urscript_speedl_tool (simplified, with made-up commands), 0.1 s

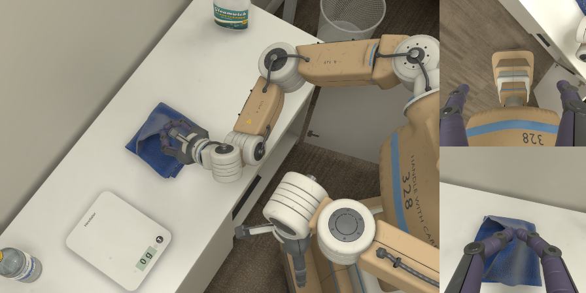R -165 1149 493, -64 55 55, 53 -20 82, 0, tips 0 -6 147, 0 11 148. L 96 885 176, 7 100 1, -20 0 98, 126, tips 0 75 146, 0 -74 147. Camera 1996, -3 93 37, 100 3 0

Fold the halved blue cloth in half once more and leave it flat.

right: speedl(in_tool([-0.031, -0.093, 0.046, -0.01, -0.02, 0.08]), a=5)
right: rq_move(255)
right: set_thumb([0.000, 0.000, 0.000])
right: set_index([0.000, 0.000, 0.000])
left: speedl(in_tool([0.000, 0.001, 0.000, 0.00, 0.00, 0.00]), a=5)
left: rq_move(0)
left: set_thumb([0.000, 0.000, 0.000])
left: set_index([0.000, 0.000, 0.000])
